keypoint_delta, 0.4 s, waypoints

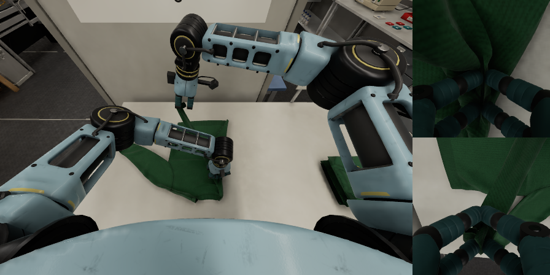R -77 348 362, -20 97 14, -4 13 -99, 0, tips 18 -5 131, 19 4 132, -19 8 130, -19 -8 130. L 52 610 200, 0 100 0, 98 0 18, 0, tips 19 10 129, 19 -6 127, -19 -8 128, -19 8 128. Base. Head 0 57. Camera 636, 0 84 54, 100 0 0

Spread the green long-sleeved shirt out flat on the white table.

R500500500t501525484i500464471m500468478r500533477 L508488497500501499500501500t500481490i500526483m500528482r500472481
